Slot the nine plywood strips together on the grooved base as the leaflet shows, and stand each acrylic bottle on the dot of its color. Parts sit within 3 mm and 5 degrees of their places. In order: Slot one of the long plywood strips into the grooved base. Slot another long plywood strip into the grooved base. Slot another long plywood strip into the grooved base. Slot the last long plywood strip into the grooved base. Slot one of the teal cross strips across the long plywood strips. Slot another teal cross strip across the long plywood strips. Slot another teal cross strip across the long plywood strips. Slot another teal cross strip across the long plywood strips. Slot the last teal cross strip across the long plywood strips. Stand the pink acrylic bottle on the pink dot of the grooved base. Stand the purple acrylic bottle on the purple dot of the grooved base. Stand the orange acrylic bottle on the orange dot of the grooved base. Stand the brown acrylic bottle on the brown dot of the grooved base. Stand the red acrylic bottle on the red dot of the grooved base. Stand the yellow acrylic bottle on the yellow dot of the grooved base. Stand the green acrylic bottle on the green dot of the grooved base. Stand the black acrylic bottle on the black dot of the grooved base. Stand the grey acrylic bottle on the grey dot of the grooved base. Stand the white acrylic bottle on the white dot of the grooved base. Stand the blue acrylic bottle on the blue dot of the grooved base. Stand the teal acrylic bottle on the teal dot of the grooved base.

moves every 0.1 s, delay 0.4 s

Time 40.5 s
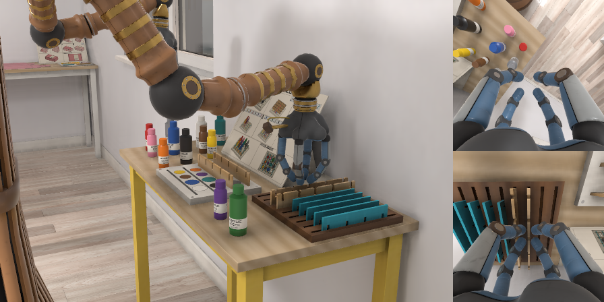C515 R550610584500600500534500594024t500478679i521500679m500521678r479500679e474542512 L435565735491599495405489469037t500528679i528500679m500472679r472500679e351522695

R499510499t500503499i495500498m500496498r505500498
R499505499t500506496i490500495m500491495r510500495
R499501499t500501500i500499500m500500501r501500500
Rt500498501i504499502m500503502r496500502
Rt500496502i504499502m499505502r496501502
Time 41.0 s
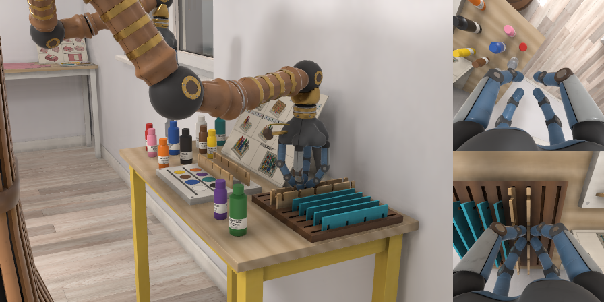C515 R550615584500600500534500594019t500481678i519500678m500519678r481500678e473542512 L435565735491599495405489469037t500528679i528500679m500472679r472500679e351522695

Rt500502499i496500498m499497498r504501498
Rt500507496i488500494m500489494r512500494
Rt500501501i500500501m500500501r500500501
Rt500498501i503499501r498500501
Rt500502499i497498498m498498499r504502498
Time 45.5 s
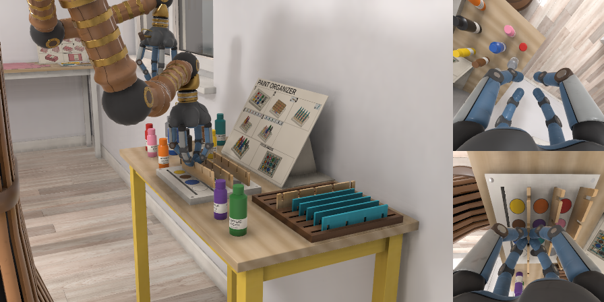C515 R474613631505600494594493467008t500486676i513501675m501514676r487499676e445550533 L435565735491599495405489469037t500528679i528500679m500472679r472500679e351522695

hold
hold
hold
Rt500504498i494496497m497496498r506504497
Rt500501500i499500500m500499500r501500500
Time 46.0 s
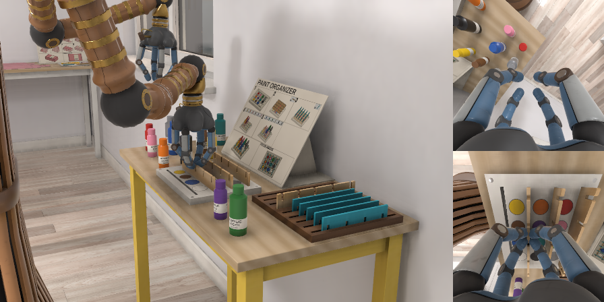C515 R475615630501600499594499467009t500486676i513501675m500514675r487499675e445550531 L435565735491599495405489469037t500528679i528500679m500472679r472500679e351522695

Rt500499500i501500500m500501500r499500500
R499498499t500499500
R500496499
R500493499
R500486498
R501480497500499500500t500500499i499498499
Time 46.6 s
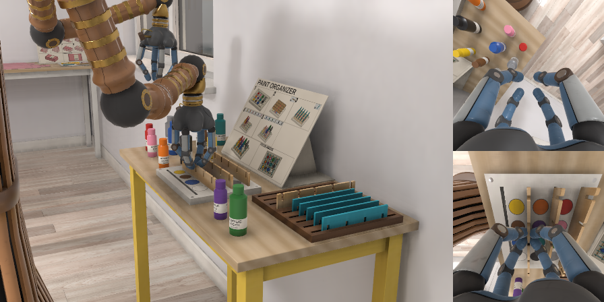C515 R475615630501600499594499467011t500485677i514502676m501515676r486498676e445551531 L435565735491599495405489469037t500528679i528500679m500472679r472500679e351522695

R511482491500494500500m499499499
R522487483500487500500r500501499
R533492476500481501500m499499499r500502499
R542495471500477501500r501503499
R550496469500475500500t500505498r501506500
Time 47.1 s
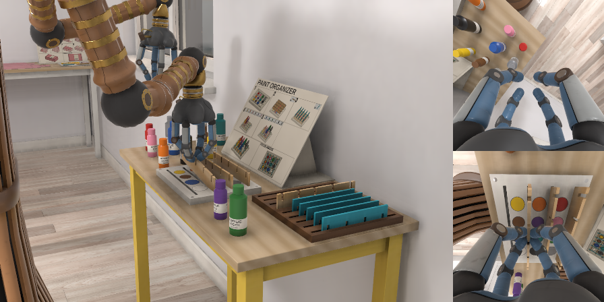C515 R476609630501600499595499469012t500484676i515502676m501516676r485498676e445550531 L435565735491599495405489469037t500528679i528500679m500472679r472500679e351522695

R552498469500475499500t500510495i500501500r502507499
R553499469500475498500t500522490r501501500
R549500469500474499500t500509496i503500501m500502502r498501501e519496488
R545500469500475500500t500497502i505499503m500504503r496500503
R543499468500475500500t500493504i506499503m500505503r495500503
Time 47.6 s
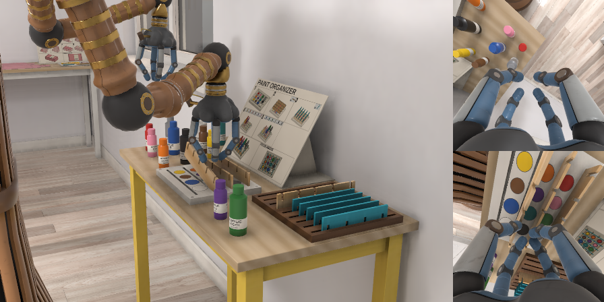C515 R494605616499600499600501510029t500466683i514500675m500515675r485498675e448551525 L434565735491599495405489469037t500528679i528500679m500472679r472500679e351522695

R542500468500474499500t500494503m500504502r496501502
R543501468500475500500t500496502m500503502r497501502
R544502469500475500500i502500501m500502501
R545503469500475500500
R544504469500475500500m500501500
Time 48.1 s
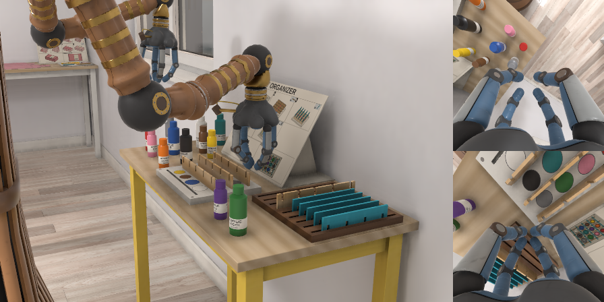C515 R521606599500600500584500555017t500481677i519500678m500518677r481499678e456549518 L435565735491599495405489469037t500528679i528500679m500472679r472500679e351522695

R541504470500476499500
R531504477500481499500
R520504484500488499500
R509503492500494500500
R503500497
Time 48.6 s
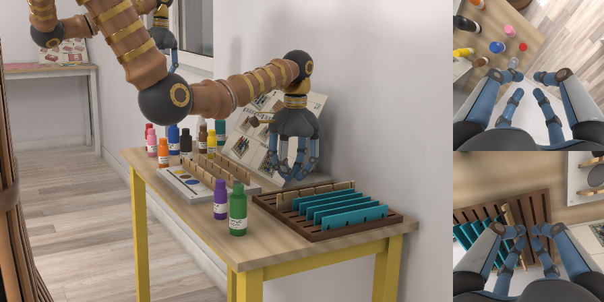C515 R546608582499600500548500587023t500479679i521500679m500521679r479500679e468545512 L435565735491599495405489469037t500528679i528500679m500472679r472500679e351522695

R500499499
hold
R499501498t500502500i499500500m500499500r501500499
R499506498500500499500t500503498i496500498m500496498r506500497
R499512499t500501500i499500500m500499500r501500500
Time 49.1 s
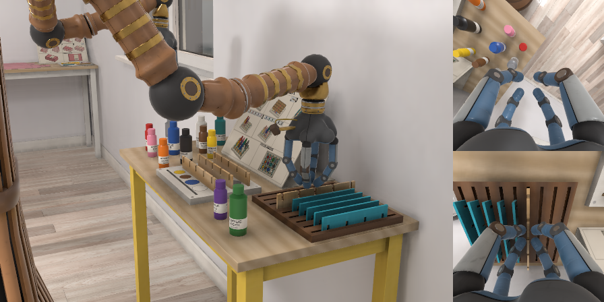C515 R553609577499600500533500594023t500479679i521500679m500521679r479500679e474542509 L435565735491599495405489469037t500528679i528500679m500472679r472500679e351522695

R499513499t500502499i496500498m500496498r504500498
R500510499501501499500t500505498i493500496m500493496r507500496
R500505499t500508496i488500494m500488494r512500494
R499501498t500498501i503500502m500503502r496500502
Rt500498501i503499502m499503502r497501502
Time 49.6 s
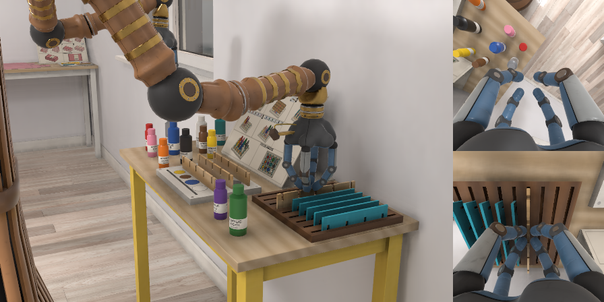C515 R553612577500600500534500594018t500481678i519500678m500519678r482500678e473542510 L435565735491599495405489469037t500528679i528500679m500472679r472500679e351522695

Rt500501499i499498499m498499499r501502499
Rt500505498i494499497m499494497r507501497
Rt500509496i488500493m500488493r513500493
R500498499t500509495i486500492m500486492r515500492
R499490499
